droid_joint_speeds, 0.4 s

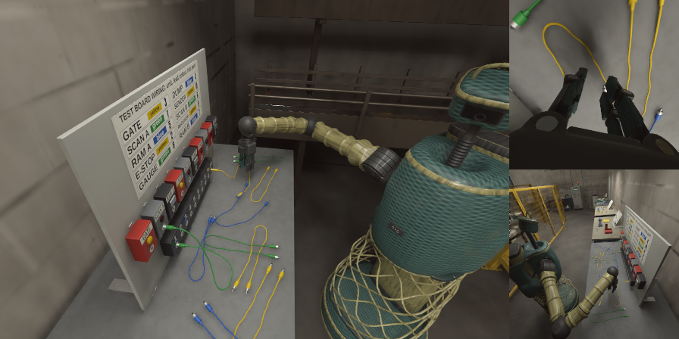R joints 141 98 54 111 -91 -105 -3, 519 -657 85, 1 1 -100, -30 95 0, 34. Torso joints 487. Base. Camera 969 321 831, -37 -72 -58, -90 44 2

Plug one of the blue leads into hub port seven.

[-0.03, -0.04, -0.01, 0.05, -0.02, 0.07, 1.57, 0.70, 0.000, 0.000, 0.000, 0.000]
